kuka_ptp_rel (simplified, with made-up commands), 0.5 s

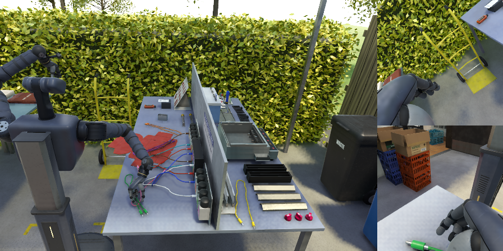R joints 65 14 132 121 -101 -57 130, -51 -445 57, -52 -25 -82, -43 90 0, 14, tips 15 26 123, 15 67 125, 6 43 74, -10 40 66, -21 39 59. L joints 129 33 -82 85 91 -99 52, 530 143 589, 0 0 -100, -100 0 0, 96, tips 15 12 123, 21 -106 124, 4 -106 125, -13 -107 122, -28 -104 102. Torso joints 761. Base. Camera -1119 -630 1081, 89 -7 -45, -6 -100 4

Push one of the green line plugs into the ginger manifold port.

R: PTP_REL {A1 -3.24, A2 -0.40, A3 2.08, A4 -1.64, A5 2.48, A6 3.07, A7 -0.02}
R: GRIP(0.0)
R: SET_thumb({thumb_x 0.3, thumb_y 5.0, thumb_z -0.5})
R: SET_index({index_x 0.9, index_y -4.6, index_z -1.2})
R: SET_middle({middle_x 0.0, middle_y 0.3, middle_z -2.1})
R: SET_ring({ring_x 0.1, ring_y -0.2, ring_z -1.4})
R: SET_little({little_x -0.5, little_y 0.1, little_z -1.4})
